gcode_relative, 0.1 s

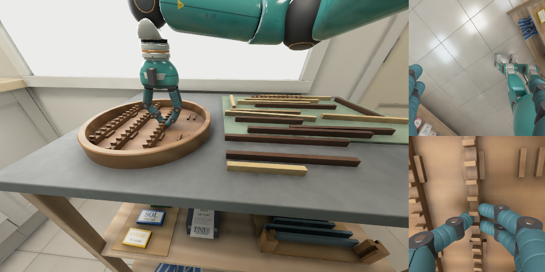R 488 -236 31, 4 1 -100, -78 -62 -3, 5, tips 0 -12 145, 12 10 146, -12 10 146. L 320 403 312, 0 -1 -100, 0 -100 1, 126, tips 0 75 145, 12 -74 147, -12 -74 147. Base. Head -46 33. Camera 170 -64 195, 59 -61 -54, -72 -70 0

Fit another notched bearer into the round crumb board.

T1 G91 G1 X0.0 Y0.0 Z0.0 A0.0 B0.0 C0.0 S0.0
T1 M100 (thumb) 0.0 -2.6 1.0
T1 M100 (index) 0.0 2.7 1.0
T1 M100 (middle) 0.0 2.5 0.7
